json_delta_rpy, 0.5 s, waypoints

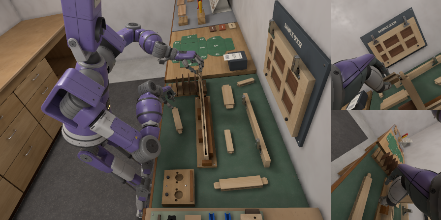R 320 144 125, 42 -5 -91, 12 99 1, 25, tips 15 19 124, 15 74 125, 6 43 74, -10 40 66. L 472 228 261, 46 -13 -88, -89 2 -47, 14, tips 15 -32 124, 24 -61 125, 5 -61 125, -10 -43 56. Base. Camera 502 -754 908, -18 72 -67, 98 8 -19

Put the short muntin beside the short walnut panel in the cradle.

{"right": {"position": {"x": 0.0, "y": 0.0, "z": -0.1}, "thumb": {"thumb_x": 0.1, "thumb_y": -0.2, "thumb_z": 0.0}, "middle": {"middle_x": 0.0, "middle_y": 0.4, "middle_z": -0.4}, "ring": {"ring_x": 0.0, "ring_y": 0.0, "ring_z": 0.1}}, "left": {"position": {"x": 0.1, "y": 0.2, "z": -12.2}, "grip": 0.00, "thumb": {"thumb_x": 3.0, "thumb_y": -22.7, "thumb_z": -8.7}, "index": {"index_x": -2.5, "index_y": 13.9, "index_z": -5.5}, "middle": {"middle_x": -0.3, "middle_y": 10.6, "middle_z": -4.8}, "ring": {"ring_x": 0.0, "ring_y": -0.1, "ring_z": 0.0}}, "base": {"forward": -0.1, "left": 0.0, "turn_left": 0.0}}
